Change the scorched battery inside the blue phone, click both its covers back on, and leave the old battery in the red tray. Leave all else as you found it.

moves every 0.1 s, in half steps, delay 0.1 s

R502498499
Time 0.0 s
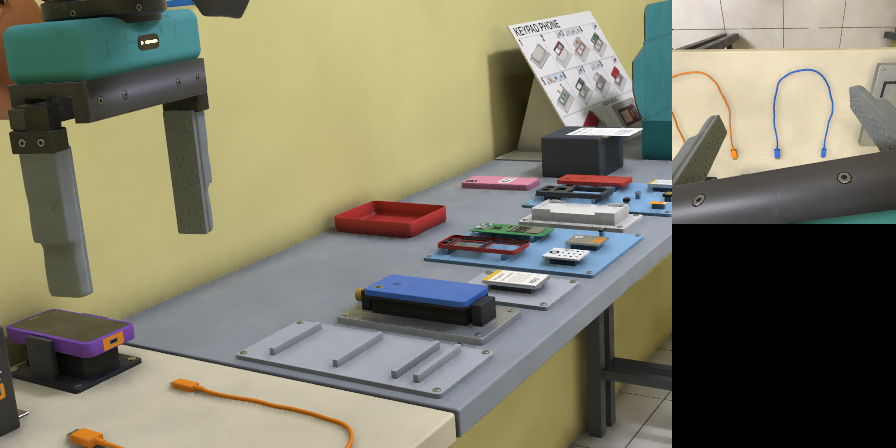C514 R469536377500600500461500408110

R502498499 B500497500
B499489500
B498479500
B497468500
B496458500
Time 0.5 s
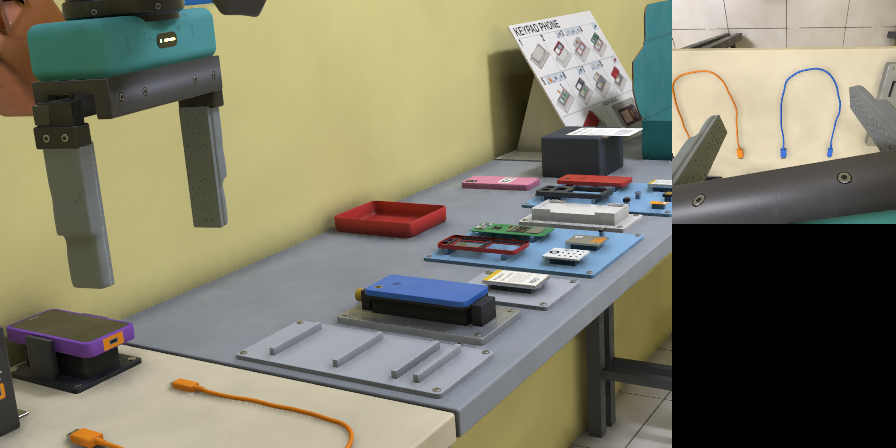C514 R473536384500600500461500408110

B495450500
B494443500
B494438500
B494434500
B493432500
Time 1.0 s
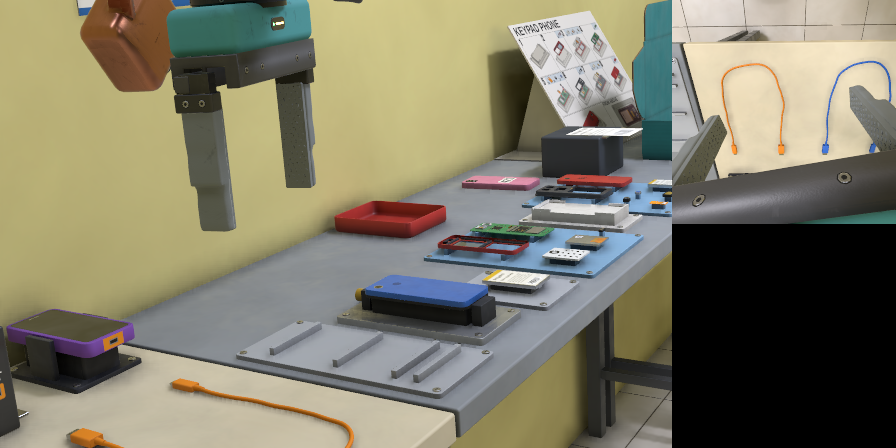C514 R488536411500600500461500408110

B493432500
B494434500
B494438499
B494443499
B495449500
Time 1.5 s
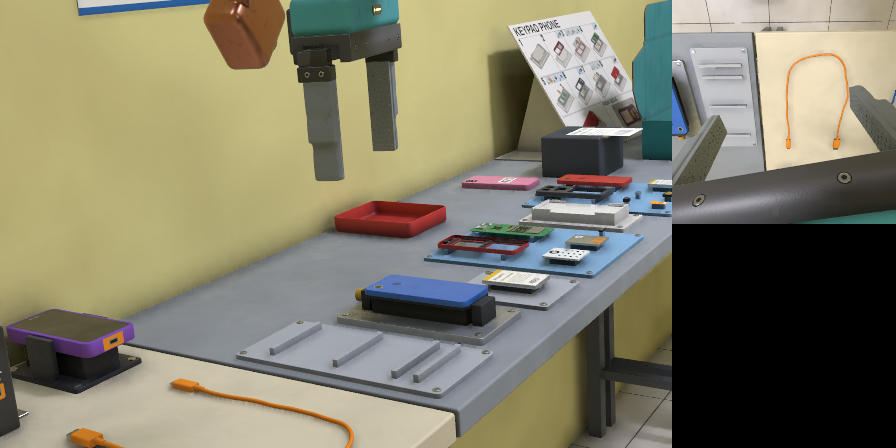C514 R504536442500600500461500408110

B496457500
B497467500
B498477500
B499487500
hold
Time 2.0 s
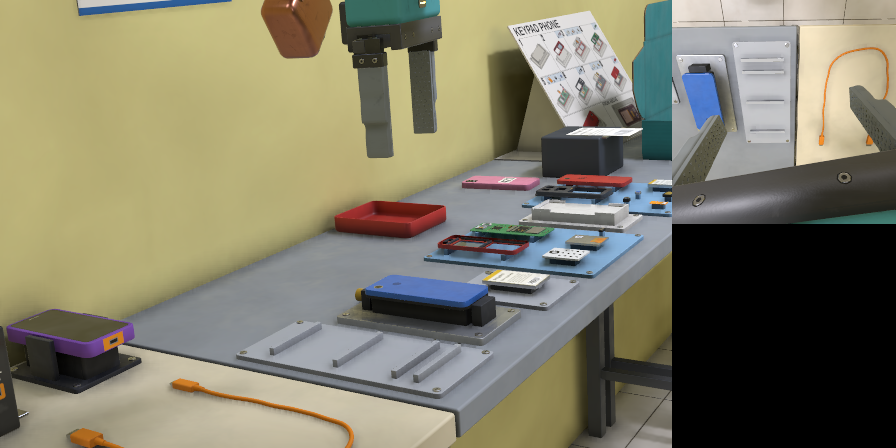C514 R512536456500600500461500408110

hold
hold
hold
hold
E508505
E532521
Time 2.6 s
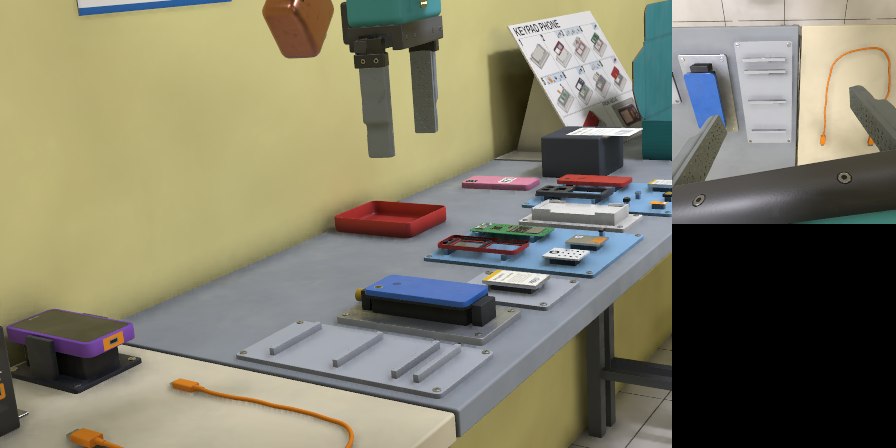C514 R512536456500600500461500408110

E565543
E596564
E615577
E616578
E598566
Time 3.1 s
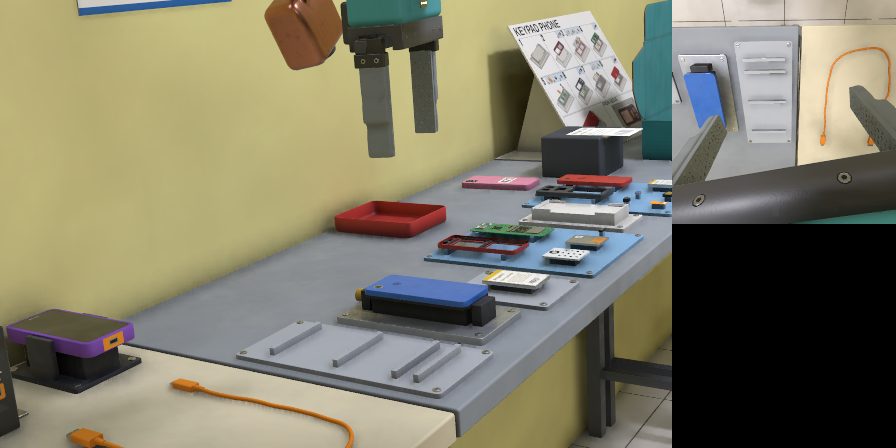C514 R512536456500600500461500408110

E565544
hold
hold
hold
hold
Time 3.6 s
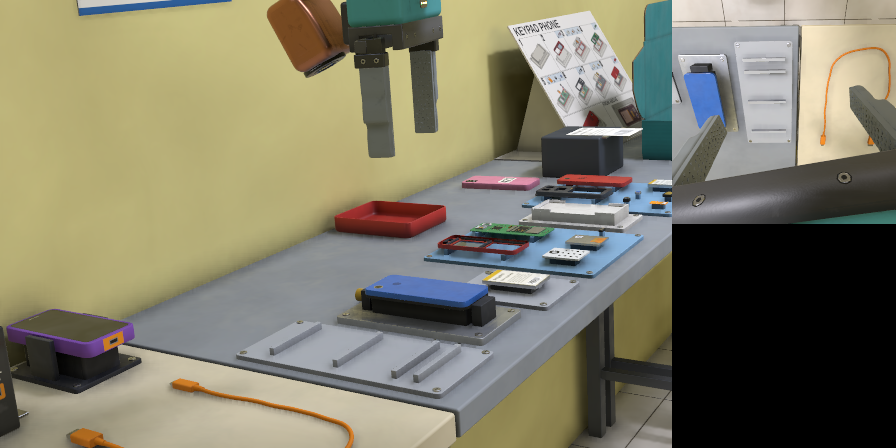C514 R512536456500600500461500408110

hold
hold
R507510521502502506475
R514526542507506510500
R523544573511510519500
R528556593515516529500
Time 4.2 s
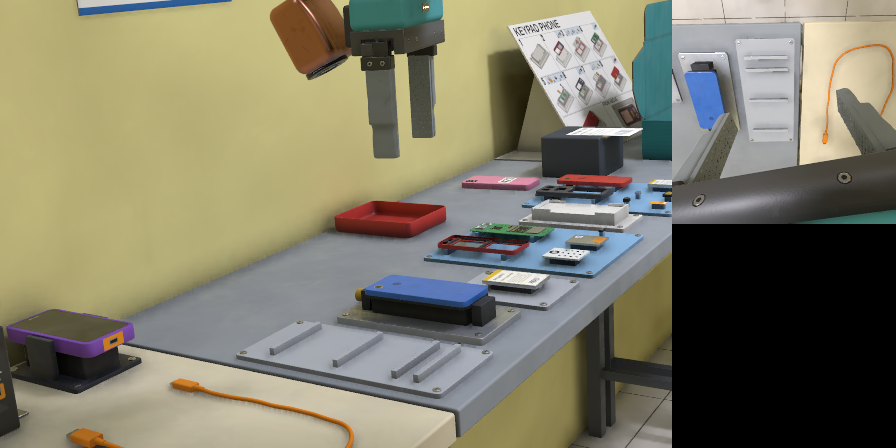C514 R513538459497600502459500409085

R530562605519518537500
R530564608524520540500
R531564608523520540500
R531564606523520538500
R529556592517516529500
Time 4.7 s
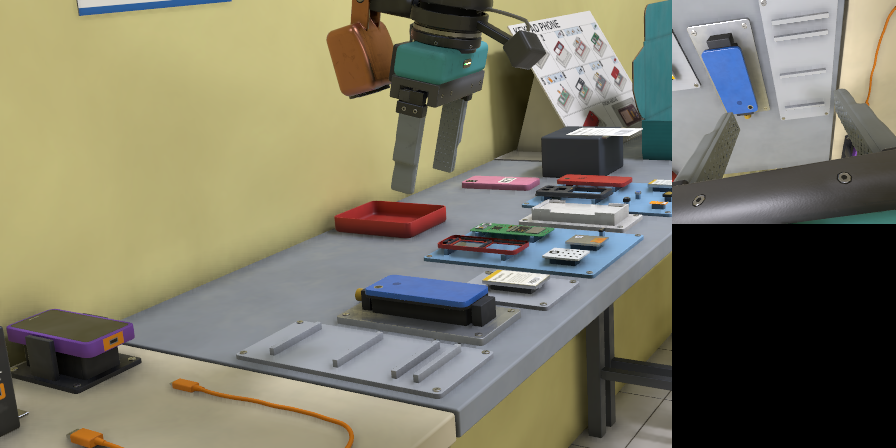C514 R518550479475596515448500414085

R524544572514512522500
R515528545
hold
R504502509
hold
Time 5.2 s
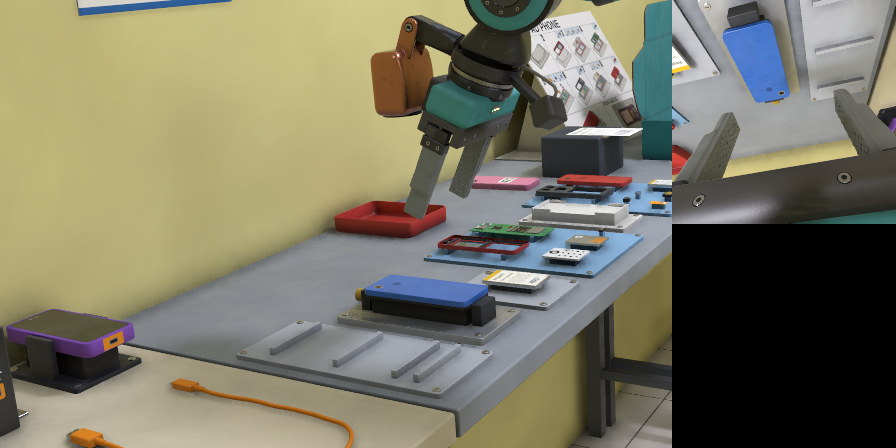C514 R521558491466591524443500418085

hold
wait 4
R503496498
hold
hold
hold
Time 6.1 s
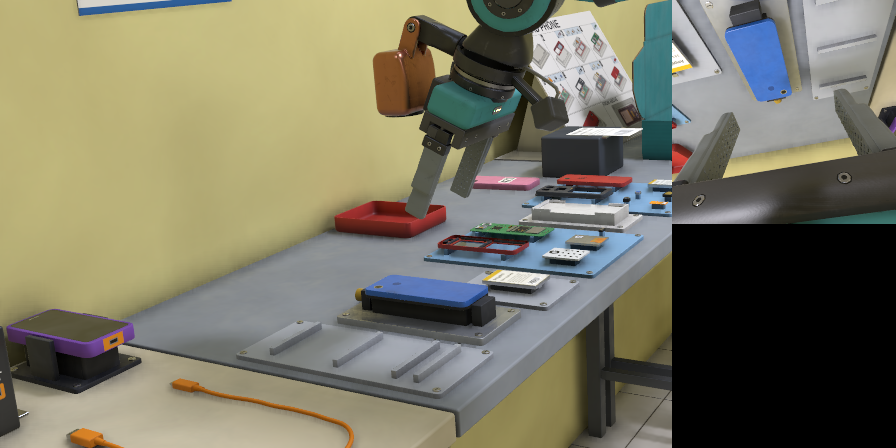C514 R522558491465591524443500418085

hold
R497516510500500500489
R492538520
R485568538
R482590547
R480598551
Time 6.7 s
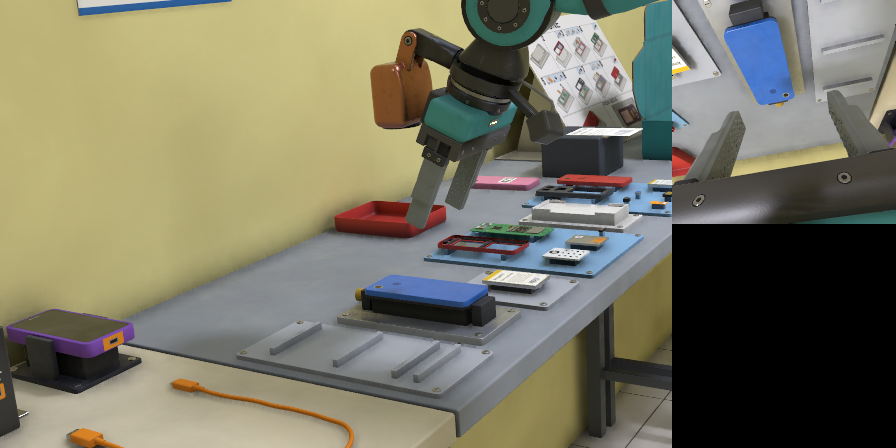C514 R520564494465591524443500418074

R482596544
R487580534
R493562522
R498544511
R501526504
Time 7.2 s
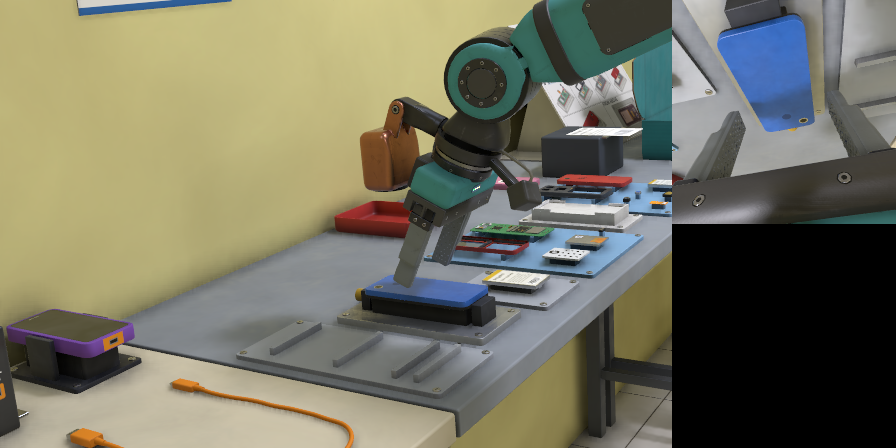C514 R517581502466591524443500418074

hold
R502504499
hold
R502500499500502500460
R502498499500502500460
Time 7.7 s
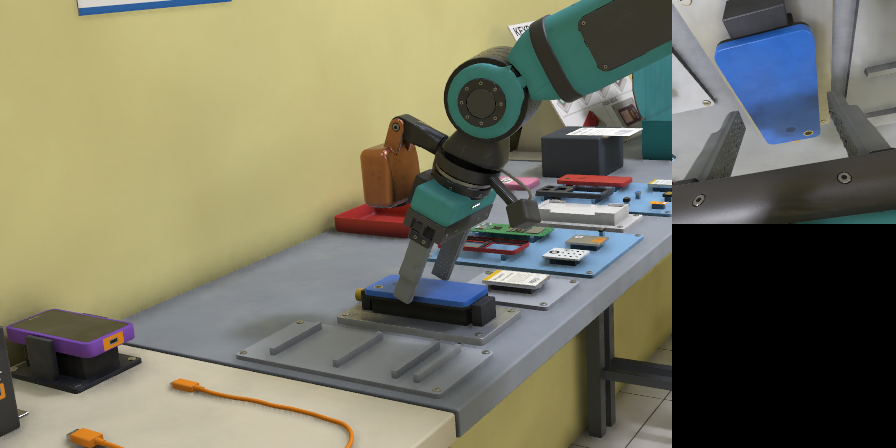C514 R517584502465591524443500418074

R502498499500500500460
R502498499500500500490
R502498499500500500490
R502498499500500500490
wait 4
R502492499
R502484499
R498474497
R493466493
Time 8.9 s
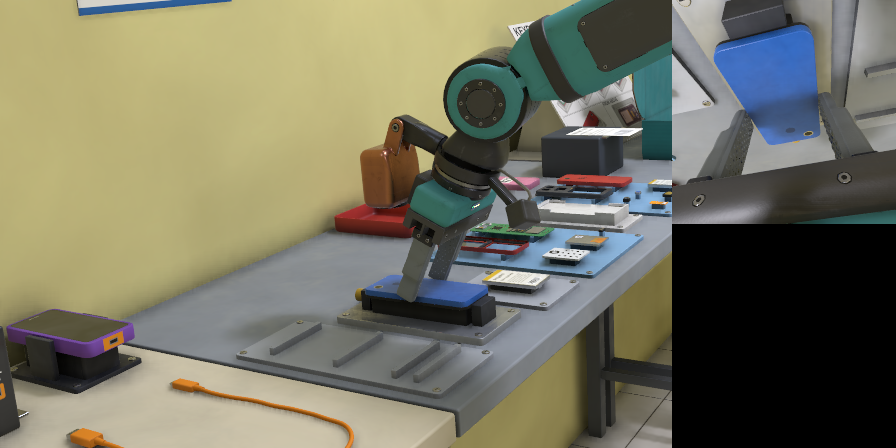C514 R517583502466591524442500418059

R474470484
R456474472
R434482459
R418490446
R411496443
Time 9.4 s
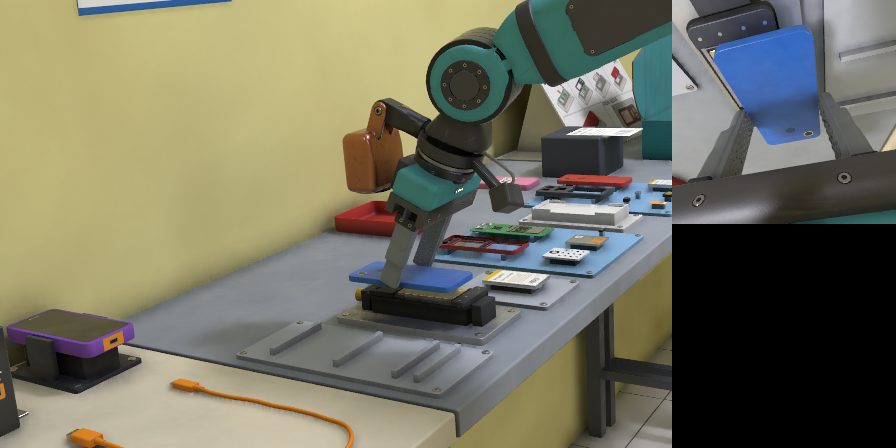C514 R509578498466591524442500418059

R414502444
R423508449
R434514456
R446522465
R459530473
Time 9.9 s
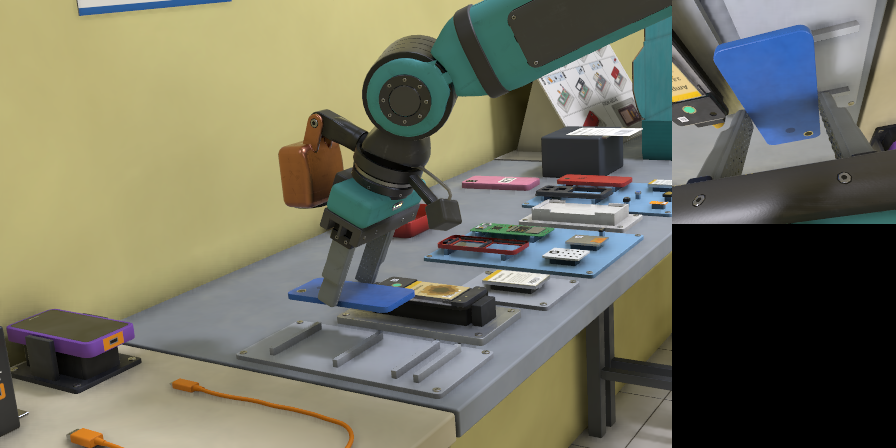C514 R493580488466591524442500418059

R472538481
R484540487
R493534493
R498526497
hold
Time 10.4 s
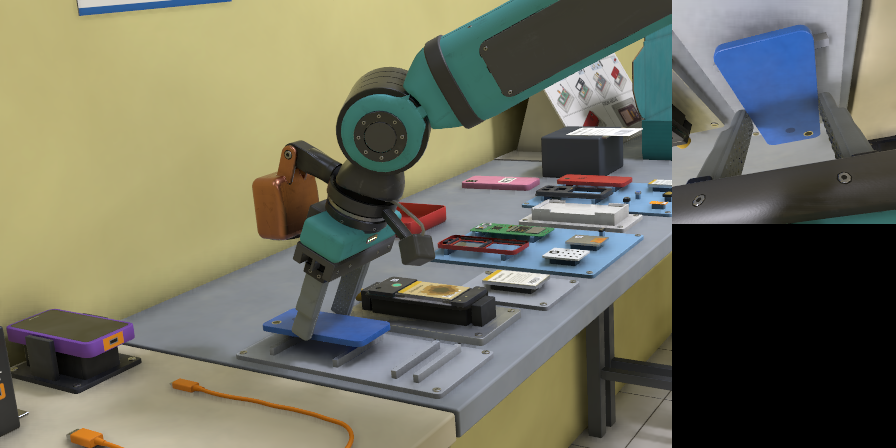C514 R489587485466591524442500418059

hold
hold
hold
R503498500500500500513
hold
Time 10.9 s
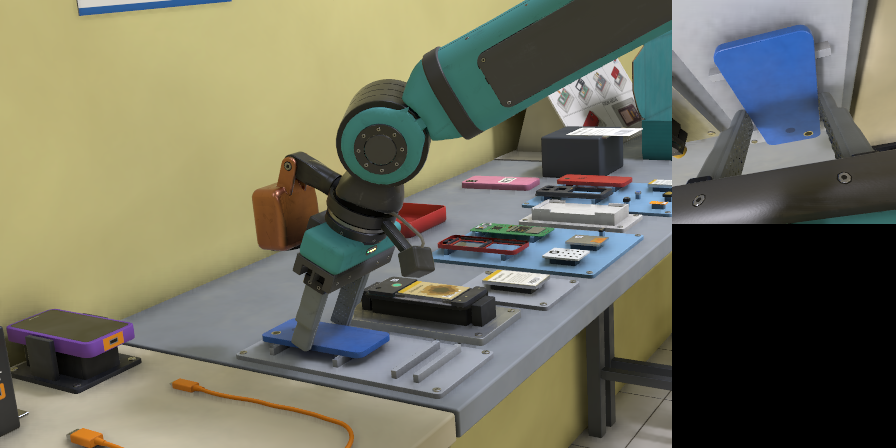C514 R488588485466591524442500418062

hold
hold
R502494499
R503482500
R504470502500500500494
R509460509
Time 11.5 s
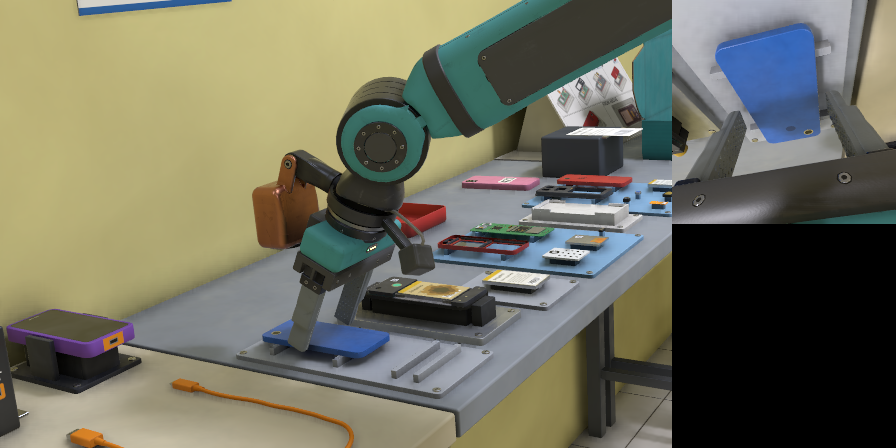C514 R489587485466591524442500418071

R515458514
R521462522
R528466529
R535470536
R541472544
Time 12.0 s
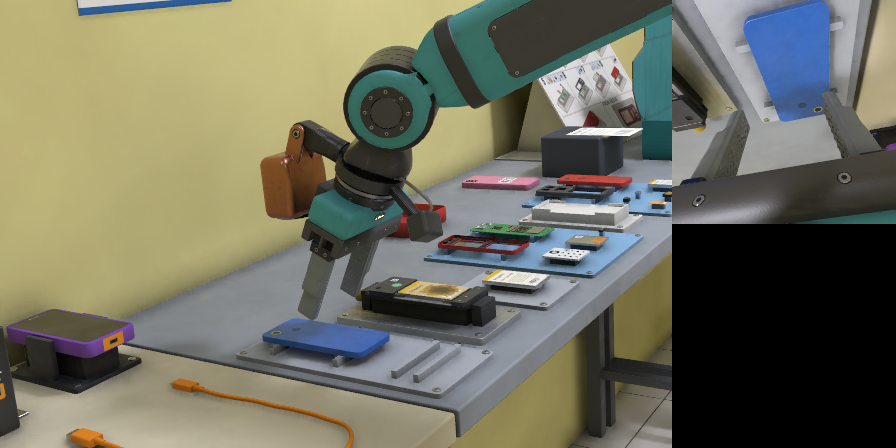C514 R492580489466591524442500418066

R548476551
R554480560
R560484565501502502500
R564488567
R559492563
